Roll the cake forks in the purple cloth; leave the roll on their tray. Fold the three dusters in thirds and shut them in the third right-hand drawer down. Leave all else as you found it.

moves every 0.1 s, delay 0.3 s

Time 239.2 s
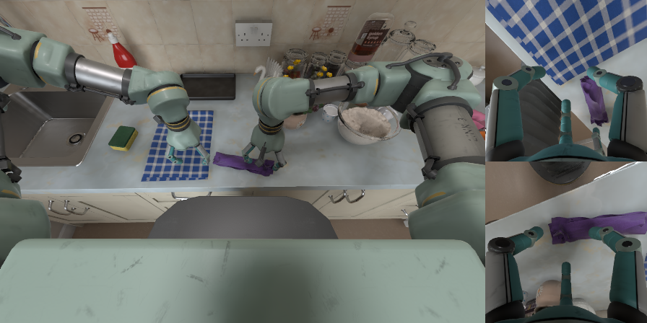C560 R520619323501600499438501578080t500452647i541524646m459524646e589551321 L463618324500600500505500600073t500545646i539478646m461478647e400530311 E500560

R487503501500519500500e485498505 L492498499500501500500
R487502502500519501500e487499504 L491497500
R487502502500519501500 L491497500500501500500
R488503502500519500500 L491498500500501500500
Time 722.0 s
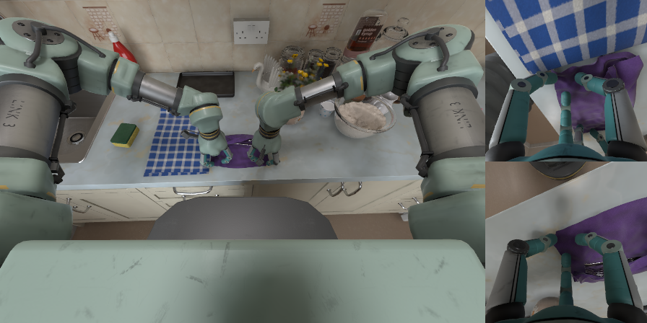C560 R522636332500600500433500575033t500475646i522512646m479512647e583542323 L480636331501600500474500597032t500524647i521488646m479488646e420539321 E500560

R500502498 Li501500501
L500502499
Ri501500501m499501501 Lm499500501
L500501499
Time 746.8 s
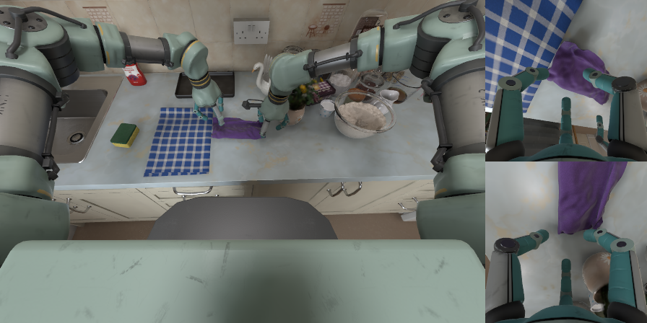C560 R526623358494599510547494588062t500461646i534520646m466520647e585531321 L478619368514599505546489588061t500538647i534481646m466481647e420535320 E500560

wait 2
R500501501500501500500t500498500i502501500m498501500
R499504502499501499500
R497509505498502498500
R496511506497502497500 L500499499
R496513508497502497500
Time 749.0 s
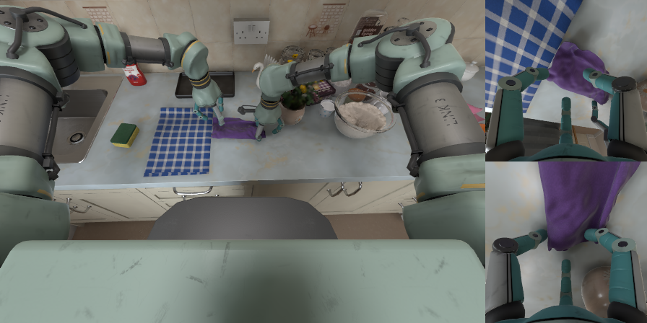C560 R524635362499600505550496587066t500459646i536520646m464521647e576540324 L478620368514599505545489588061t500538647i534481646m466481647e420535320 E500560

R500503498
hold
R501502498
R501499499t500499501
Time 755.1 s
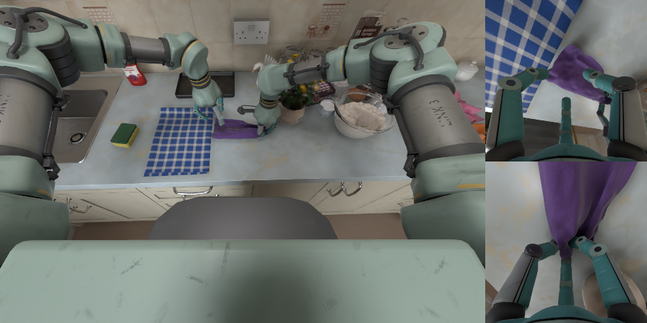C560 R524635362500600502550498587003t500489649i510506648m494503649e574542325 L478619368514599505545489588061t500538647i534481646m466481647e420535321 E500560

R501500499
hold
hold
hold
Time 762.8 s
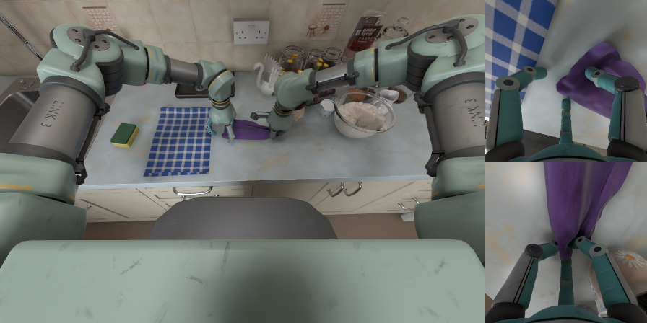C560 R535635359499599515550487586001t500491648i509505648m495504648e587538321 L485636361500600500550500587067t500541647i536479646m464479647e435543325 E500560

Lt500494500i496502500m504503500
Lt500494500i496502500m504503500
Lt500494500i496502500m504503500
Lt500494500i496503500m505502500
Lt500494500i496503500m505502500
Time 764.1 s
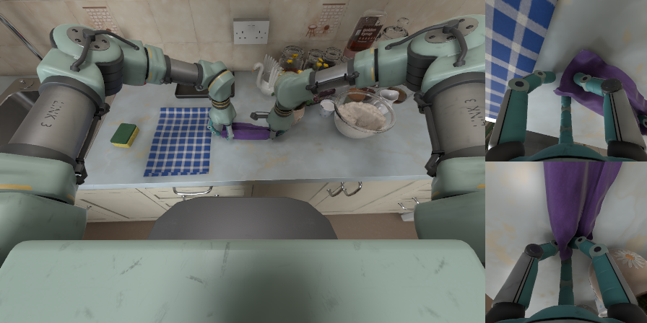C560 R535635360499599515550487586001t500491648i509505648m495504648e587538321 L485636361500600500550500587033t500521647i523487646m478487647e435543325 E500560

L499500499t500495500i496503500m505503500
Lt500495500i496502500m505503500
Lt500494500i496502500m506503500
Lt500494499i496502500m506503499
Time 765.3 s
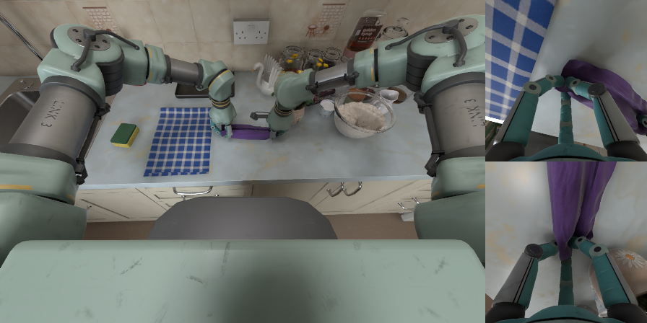C560 R535635360499599515550487586001t500491648i509505648m495504648e587538322 L486635362500600500550500587005t500507648i510494648m489493648e435543325 E500560

L498500499t500483492i483509488m518510488
Lt500477487i476514481m526515481
Lt500476486i474516479m527516479
Lt500477486
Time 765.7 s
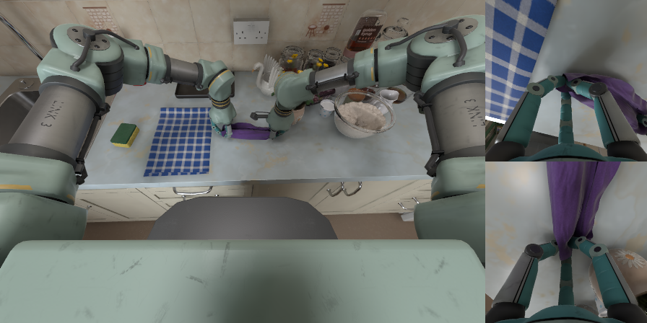C560 R535635360499599515550487586001t500491648i509505648m495504648e587538321 L485635361500600500550500587003t500507648i508494648m491494648e435542325 E500560

Li475516480
hold
L499500498
hold
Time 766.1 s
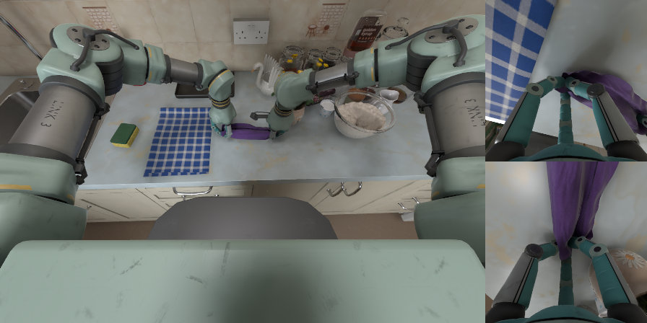C560 R535635359499599515550487586001t500491648i509505648m495503648e587538321 L485635361500600500550500587002t500506647i508494648m491493648e435542325 E500560

L499501498
hold
L499500498
hold
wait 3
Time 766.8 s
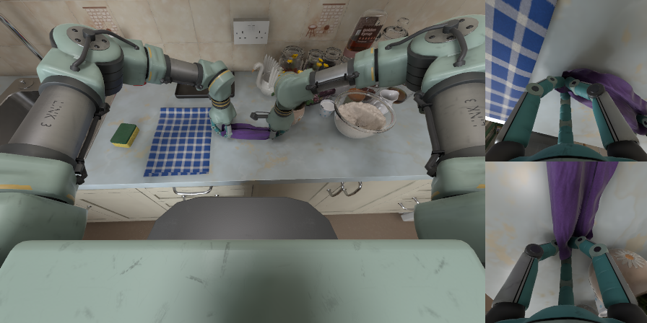C560 R535635359499599515550487586001t500491648i509505648m495503648e587538321 L485636361500600500550500587002t500506647i508494648m491493648e435542325 E500560

hold
hold
L499501499
hold
L499500498
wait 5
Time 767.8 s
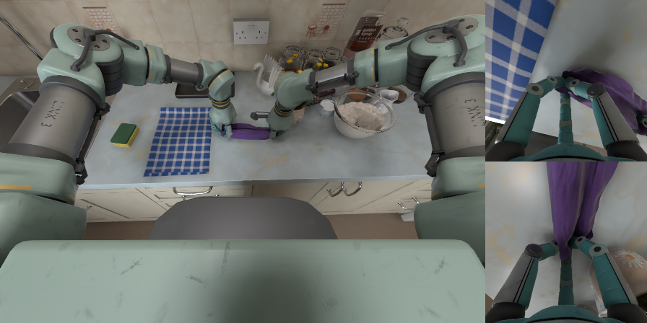C560 R535635359499599515550487586001t500491648i509505648m495503648e587538321 L485636361500600500550500587002t500506647i508494648m491493648e435542325 E500560

hold
L499501499
hold
L499500499
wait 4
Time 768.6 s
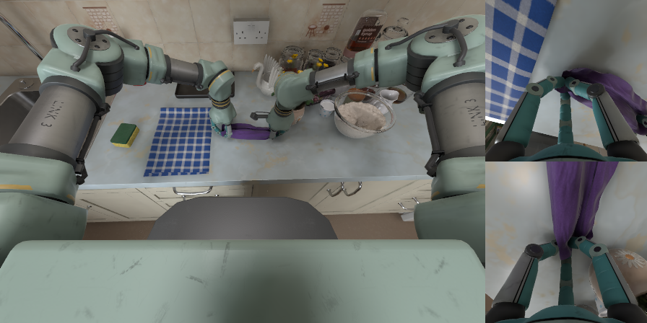C560 R535635360499599515550487586001t500491648i509505648m495503648e587538322 L485636361500600500550500587002t500506647i508494648m491493648e435543325 E500560

hold
R499496499501500500500 L498498498501500499500
R499494499 L497496497502500498500
R498492499501500501500 L496494497503500497500
R498492499 L496492497503500497500
R498491498500500502500 L496491497502500497500
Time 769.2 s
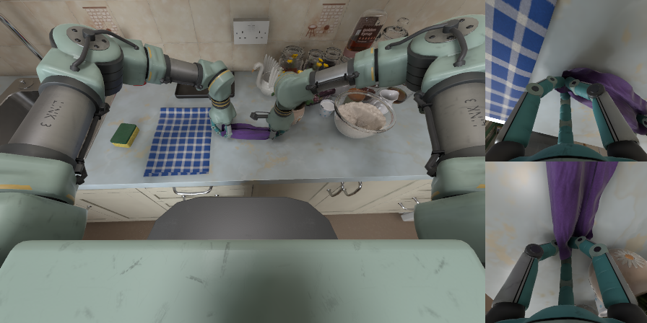C560 R535634360499599516550487586001t500491648i509505648m495503648e587538321 L485635361501600500550499587002t500506647i508494648m491493648e434542324 E500560

R498491498500500502500 L497491496502500497500
R497491498 L496491496502500497500
R496490498501500501500 L495490496502500498500
R496489498501500501500 L495489496502500499500
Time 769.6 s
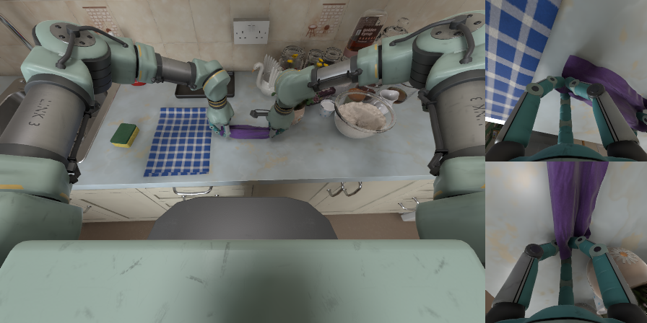C560 R534632359497599516550488586001t500491648i509505648m495503648e588536321 L484633361504600503550495586002t500506647i508494648m491493648e430541324 E500560

R496489497501500501500 L494488496502500499500
R496489497501500501500 L495488495502500499500
R496489496501500501500 L495488496503500499500
R495489497501500501500 L495488496503500499500
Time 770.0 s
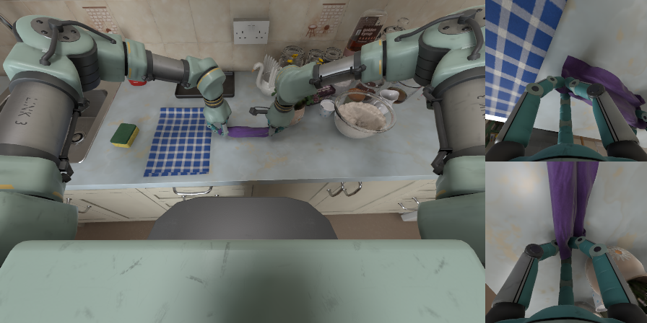C560 R533629359496599517550488586001t500491648i509505648m495503648e589534320 L483630360506600506550492586002t500506647i508494648m491493648e426538323 E500560

R495489497 L495489496503500499500
R495489497500500502500 L495489495502500499500
R496490497 L495490495502500499500
R497493497 L496492497
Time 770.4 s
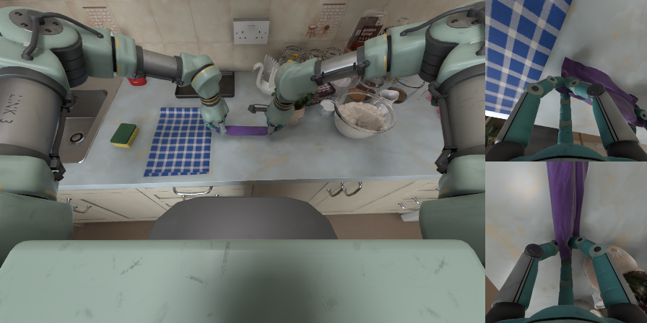C560 R531625359495598518550487585001t500491648i509505648m495503648e589532320 L481626359508599509550488586002t500506647i508494648m491493648e422535321 E500560

L498495497
R500497498501500500500
hold
R501498499
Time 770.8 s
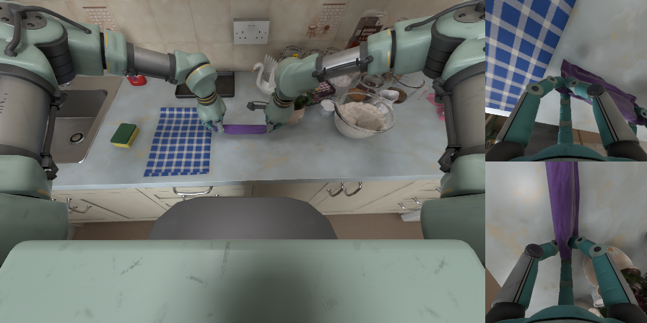C560 R530623358493598517551488585001t500491648i509505648m495503648e589531320 L480624358508599511550486586002t500506647i508494648m491493648e420533320 E500560

hold
R500499499
hold
hold
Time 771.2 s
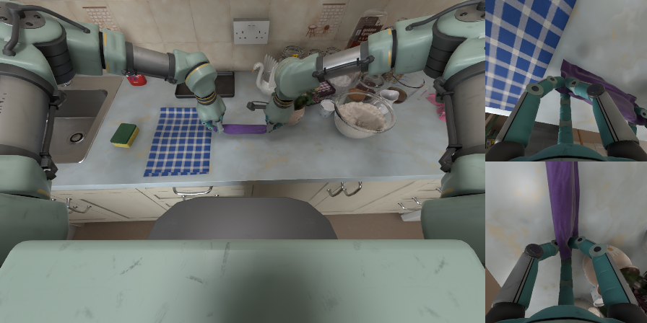C560 R530623358493598518551488585001t500491648i509505648m495503648e589531320 L480624358508599511550486586002t500506647i508494648m491493648e420533320 E500560

hold
R500496501501500500500 L500496501502500500500
R499494504502500500500 L499494504504500500500
R498491506504500500500 L498491506506499500500
R498491506504500500500 L498491506506499500500
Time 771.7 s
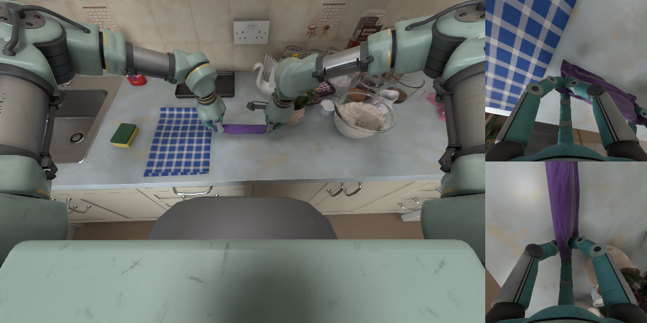C560 R530623358493598518551487585001t500491648i509505648m495503648e589531320 L480624358508599511550486586002t500506647i508494648m491493648e420533320 E500560

R498491506504500500500 L498491506506499500500
R498492506504500500500 L498491507506500500500
R498492507504500500500 L498491507506500500500
R498492507505500500500 L498491506506500501500
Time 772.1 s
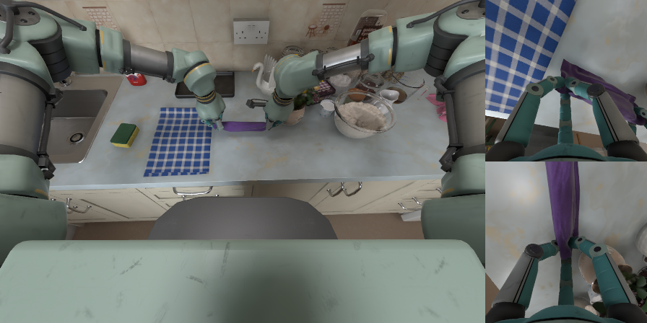C560 R529621361493597522551484585001t500491648i509505648m495503648e589529320 L480621360508598517549481585002t500506647i508494648m491493648e419531320 E500560

R499491506504500500500 L498492506506500501500
R499491506504500500500 L498491506506500501500
R499491506504500500500 L499491506506500500500
R498492507504500500500 L498491506505500500500
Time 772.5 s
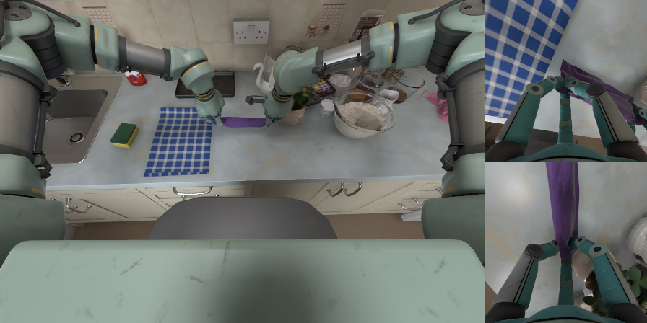C560 R529618364493596527551480584001t500491648i509505648m495503648e588528320 L479618364508597525549475584002t500506647i508494648m491493648e418530319 E500560

R498492506505500500500 L498492506505499500500
R498492506504500501500 L498492506505499500500
L499494504504500500500
R500496501
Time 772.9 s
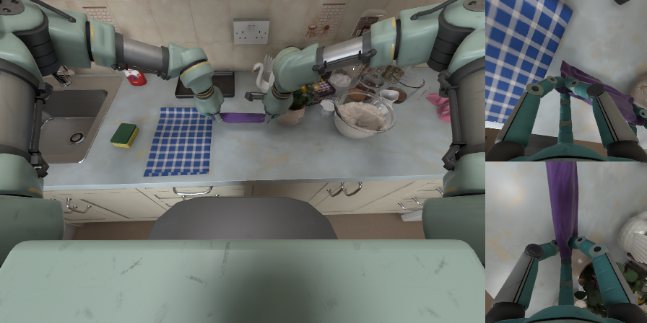C560 R528616367493595532551476583001t500491648i509505648m495503648e588527320 L478616367507595531549470582002t500506647i508494648m491493648e418528319 E500560

R500498499501500500500
hold
hold
hold
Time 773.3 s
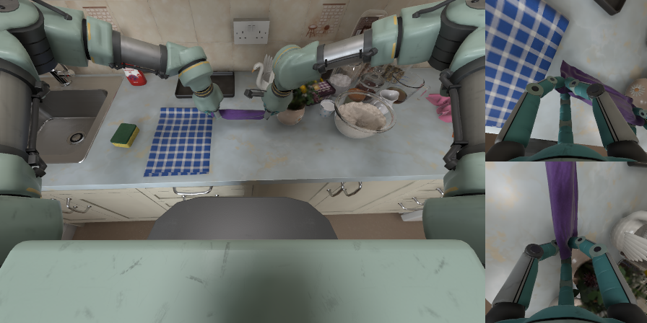C560 R528615368493594534551475582001t500491648i509505648m495503648e588527320 L478615368507594534549467581002t500506647i508494648m491493648e418528319 E500560

L500498498
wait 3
R500498498
hold
hold
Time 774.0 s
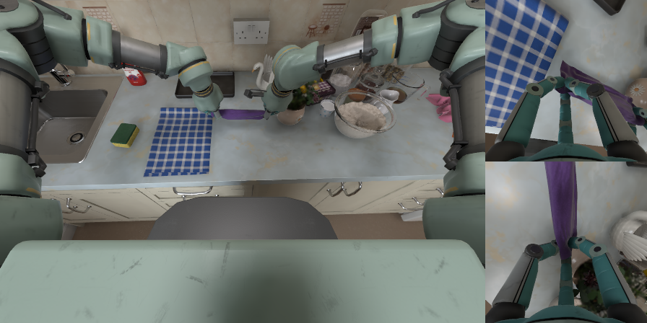C560 R528615368493594534551474582001t500491648i509505648m495503648e588527320 L478615368507594534549467581002t500506647i508494648m491493648e418528319 E500560

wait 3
B500501500
hold
B500502500
B500503500
hold
B501503500
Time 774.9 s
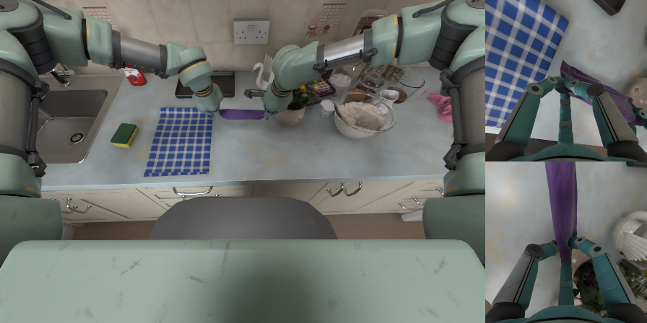C560 R528614368493594534551474582001t500491648i509505648m495503648e588527319 L478615368507594534549467581002t500506647i508494648m491493648e417528319 E500560

B501503500
B501504500
B500504500
B500505500
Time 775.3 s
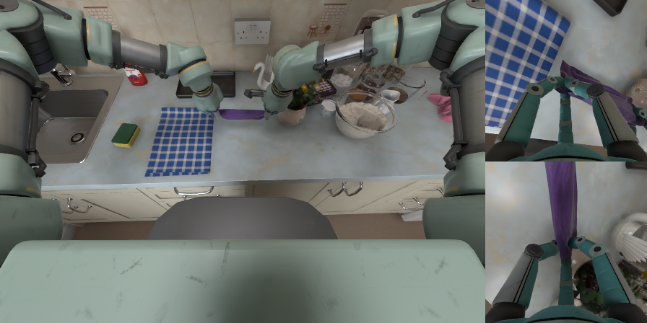C560 R527614368493594534551474582001t500491648i509505648m495503648e588527320 L478614368507594534549467581002t500506647i508494648m491493648e417528319 E500560

B500505500
R500498498 B501505500
B501505500
B501505500
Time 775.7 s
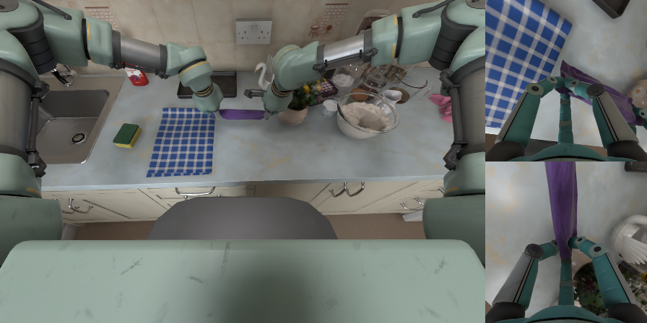C560 R527615368493594534551474582001t500491648i509505648m495503648e588527319 L478615368507594534549467581002t500506647i508494648m491493648e417528318 E500560

B501505500
B501505500
B501506500
B500506500
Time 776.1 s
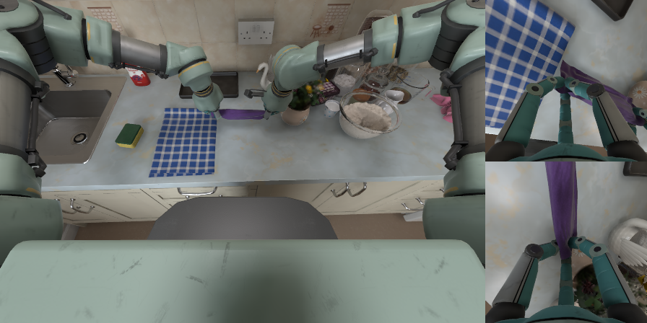C560 R528615368493594534551474582001t500491648i509505648m495503648e588527319 L478615368507594534549467581002t500506647i508494648m491493648e418528318 E500560

B500506500
B500506500
B501506500
B501506500
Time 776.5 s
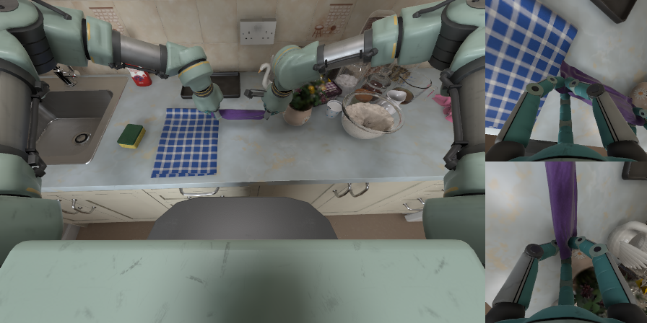C560 R528615368493594534551474582001t500491648i509505648m495503648e588527319 L478615368507594534549467581002t500506647i508494648m491493648e418528318 E500560

B501506500
B501506500
B501505500
B501505500
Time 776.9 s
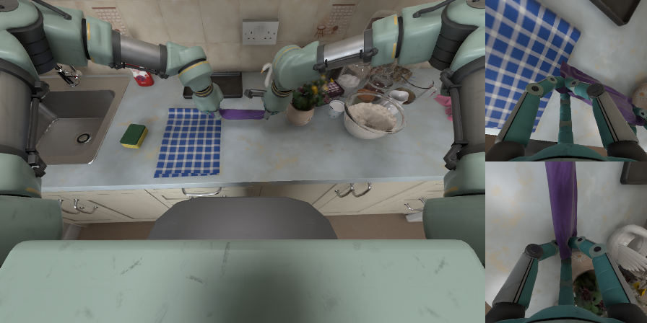C560 R528614368493594534551474582001t500491648i509505648m495503648e588527320 L478615368507594534549467581002t500506647i508494648m491493648e417528319 E500560

B500505500
B500505500
B500505500
B501505500
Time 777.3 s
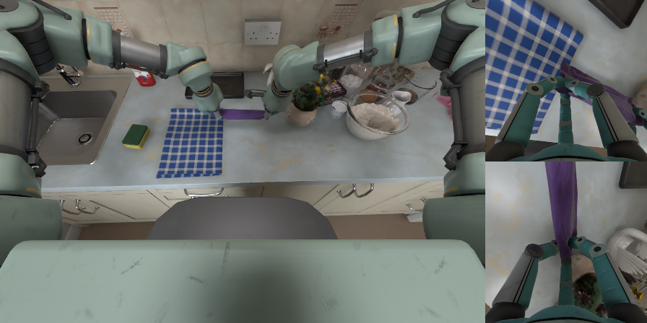C560 R528615368493594534551474582001t500491648i509505648m495503648e588527319 L478615368507594534549467581002t500506647i508494648m491493648e417528319 E500560

B501504500
B501504500
B500503500
B500503500
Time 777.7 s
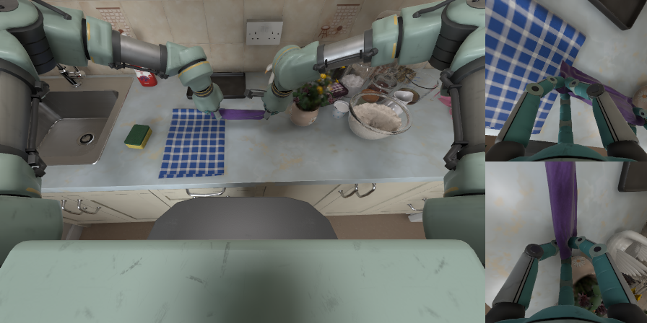C560 R528614368493594534551474582001t500491648i509505648m495503648e588527320 L478614368507594534549467581002t500506647i508494648m491493648e417528319 E500560

B500503501
hold
B501502500
hold
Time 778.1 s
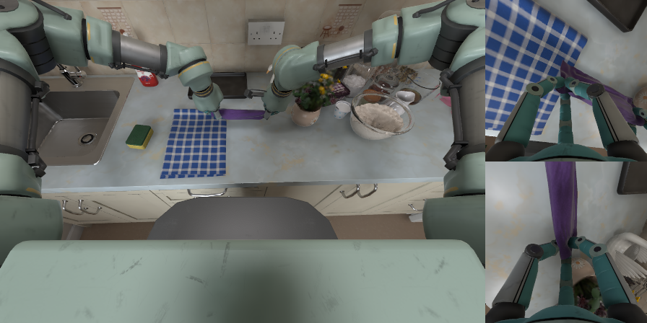C560 R528615368493594534551474582001t500491648i509505648m495503648e588527319 L478615368507594534549467581002t500506647i508494648m491493648e417528318 E500560

B500502500
hold
hold
hold
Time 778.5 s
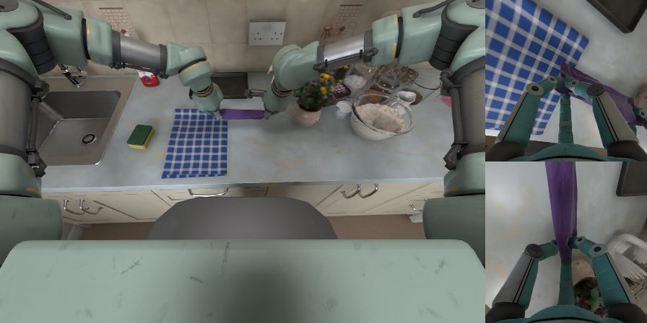C560 R528615368493594534551474582001t500491648i509505648m495503648e588527319 L478615368507594534549467581002t500506647i508494648m491493648e418528318 E500560

hold
B500501500
hold
B501502500
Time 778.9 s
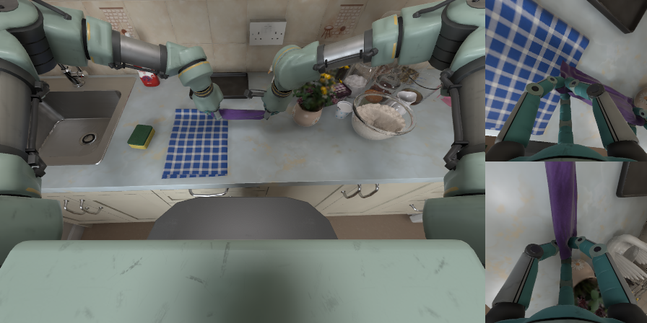C560 R528614368493594534551474582001t500491648i509505648m495503648e588527320 L478614368507594534549467581002t500506647i508494648m491493648e418528319 E500560

B501502500
B501503500
B500503500
B500503500
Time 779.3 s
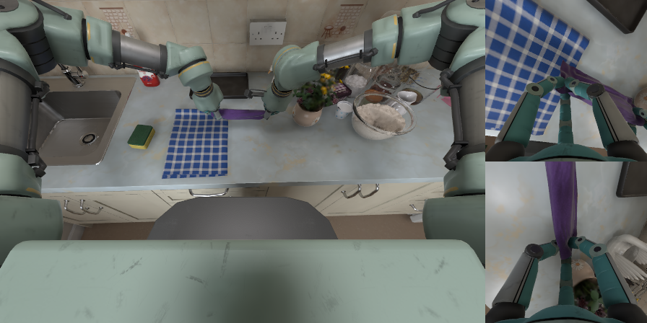C560 R528615368493594534551474582001t500491648i509505648m495503648e588527320 L478615368507594534549467581002t500506647i508494648m491493648e417528319 E500560

B500503500
B501504500
B501505500
B501505500
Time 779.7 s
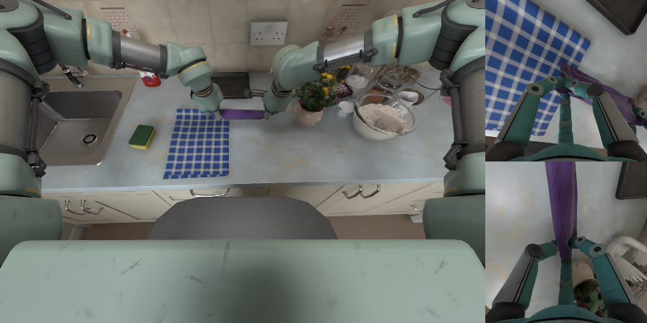C560 R528615368493594534551474582001t500491648i509505648m495503648e588527319 L478615368507594534549467581002t500506647i508494648m491493648e417528318 E500560

B500505500
B500505500
B500505500
B501505500
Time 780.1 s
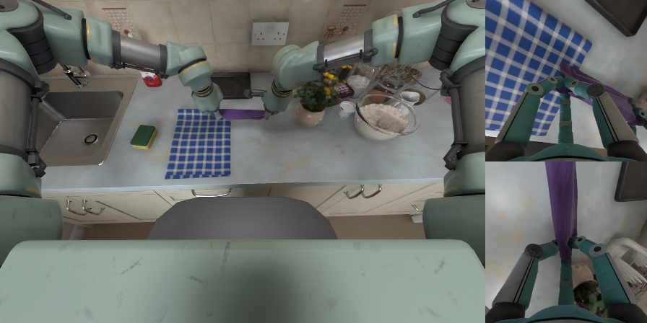C560 R528615368493594534551474582001t500491648i509505648m495503648e588527319 L478615368507594534549467581002t500506647i508494648m491493648e418528318 E500560

B501505500
B501506500
B501506500
B501506500
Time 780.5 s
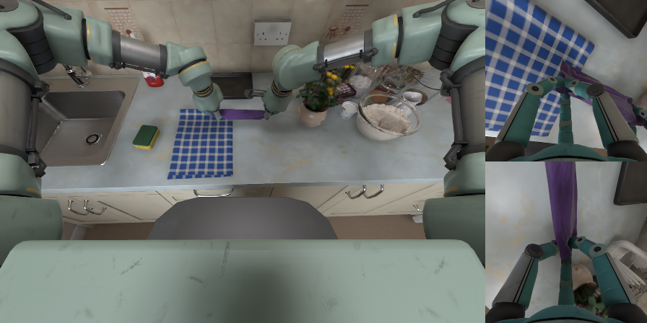C560 R528614368493594534551474582001t500491648i509505648m495503648e588527320 L478614368507594534549467581002t500506647i508494648m491493648e417528319 E500560

B501505500
B500506500
B500506500
B501506500
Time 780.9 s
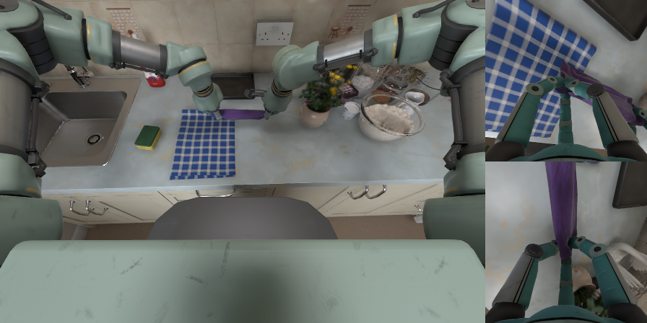C560 R528615368493594534551474582001t500491648i509505648m495503648e588527319 L478615368507594534549467581002t500506647i508494648m491493648e418528318 E500560

B501505500
B501506500
B500506500
B501505500
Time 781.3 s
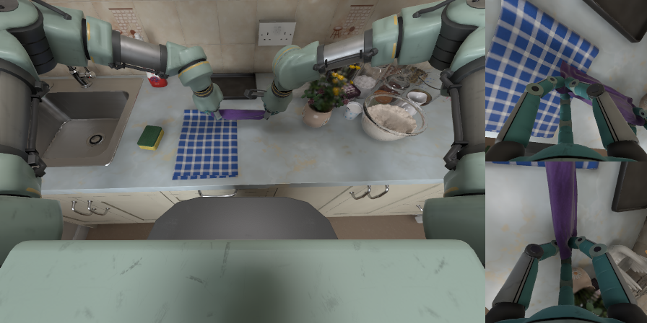C560 R528614368493594534551474582001t500491648i509505648m495503648e588527320 L478614368507594534549467581002t500506647i508494648m491493648e417528319 E500560

B501505500
B501505500
B500505500
B500504500
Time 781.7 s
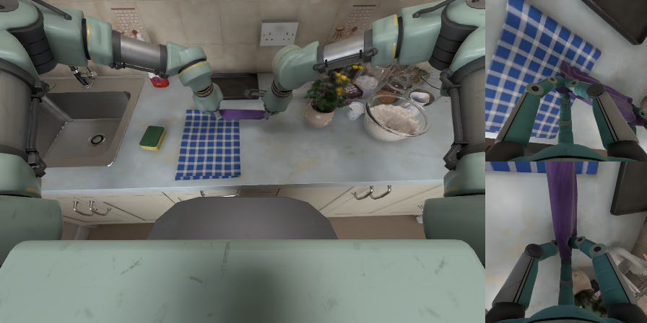C560 R528614368493594534551474582001t500491648i509505648m495503648e588527320 L478615368507594534549467581002t500506647i508494648m491493648e418528319 E500560

B501504500
B501504500
B500503500
B500503500
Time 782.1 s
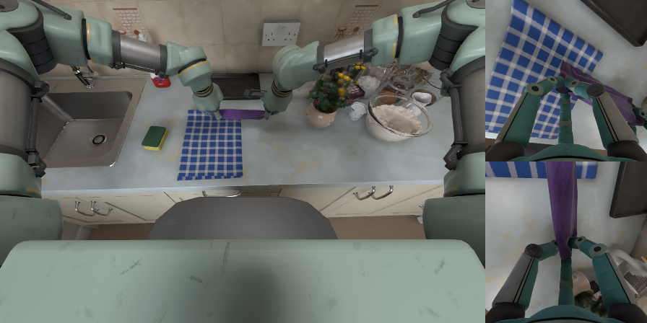C560 R528614368493594534551474582001t500491648i509505648m495503648e588527320 L478615368507594534549467581002t500506647i508494648m491493648e418528319 E500560

hold
B501502500
B500502500
hold
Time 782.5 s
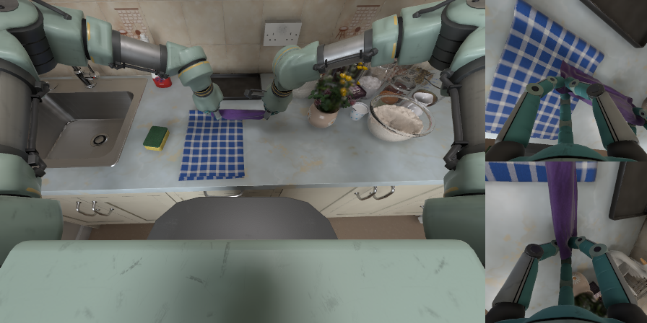C560 R528615368493594534551474582001t500491648i509505648m495503648e588527319 L478615368507594534549467581002t500506647i508494648m491493648e418528319 E500560

hold
B500501500
hold
hold
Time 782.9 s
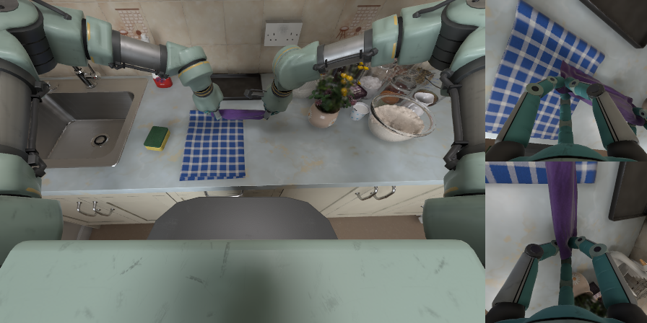C560 R528615368493594534551474582001t500491648i509505648m495503648e588527319 L478615368507594534549467581002t500506647i508494648m491493648e418528318 E500560

hold
B500501500
B501502500
B501503500
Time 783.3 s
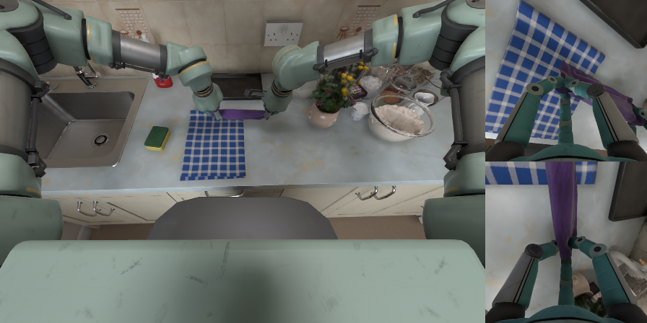C560 R528614368493594534551474582001t500491648i509505648m495503648e588527319 L478615368507594534549467581002t500506647i508494648m491493648e418528319 E500560

B501503500
B500503500
B500504500
B500504500
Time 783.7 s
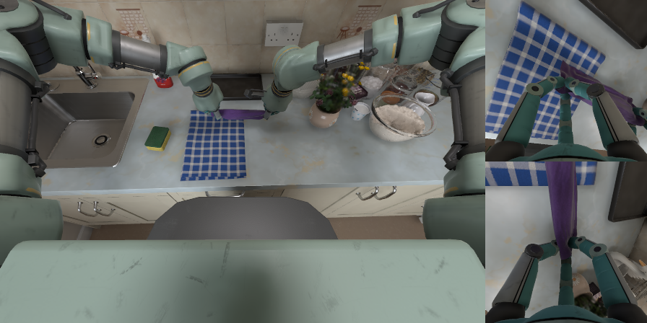C560 R528615368493594534551474582001t500491648i509505648m495503648e588527319 L478615368507594534549467581002t500506647i508494648m491493648e418528318 E500560

B501505500
B501505500
B501505500
B500505500
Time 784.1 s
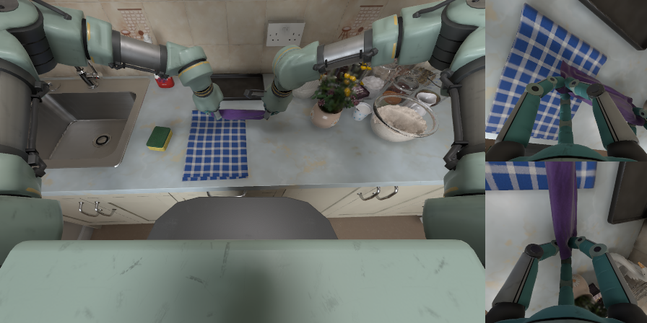C560 R528614368493594534551474582001t500491648i509505648m495503648e588527320 L478614368507594534549467581002t500506647i508494648m491493648e418528319 E500560

B500506500
B501506500
B501506500
B501506500
